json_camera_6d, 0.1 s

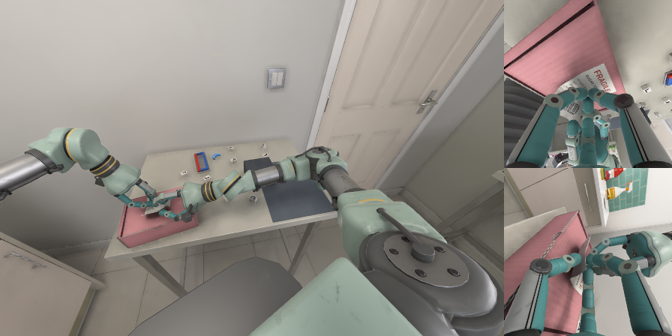R -283 116 526, -96 27 11, -27 -96 2, 20, tips 0 -20 146, 14 8 147, -14 8 147. L -330 105 551, 35 67 66, -36 -56 75, 3, tips 0 9 147, 8 -5 147, -9 -5 147. Base. Camera 1405, 0 -75 -67
{"right": {"position": [-0.283, 0.116, 0.526], "rotation": [-0.114, 0.012, -0.993, -0.273, -0.962, 0.019], "gripper": 0.020, "thumb": [0.000, -0.020, 0.146], "index": [0.014, 0.008, 0.147], "middle": [-0.014, 0.008, 0.147]}, "left": {"position": [-0.330, 0.105, 0.551], "rotation": [-0.868, 0.495, -0.047, -0.358, -0.556, 0.750], "gripper": 0.003, "thumb": [0.000, 0.009, 0.147], "index": [0.008, -0.005, 0.147], "middle": [-0.009, -0.005, 0.147]}, "base": [0.000, 0.000, 0.000]}

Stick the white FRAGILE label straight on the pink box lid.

{"right": {"position": [-0.283, 0.116, 0.528], "rotation": [-0.115, 0.011, -0.993, -0.272, -0.962, 0.021], "gripper": 0.021, "thumb": [0.000, -0.022, 0.147], "index": [0.015, 0.008, 0.147], "middle": [-0.014, 0.009, 0.147]}, "left": {"position": [-0.326, 0.115, 0.555], "rotation": [-0.867, 0.495, -0.048, -0.357, -0.552, 0.753], "gripper": 0.003, "thumb": [0.000, 0.009, 0.147], "index": [0.008, -0.005, 0.147], "middle": [-0.008, -0.004, 0.147]}, "base": [0.000, 0.000, 0.000]}
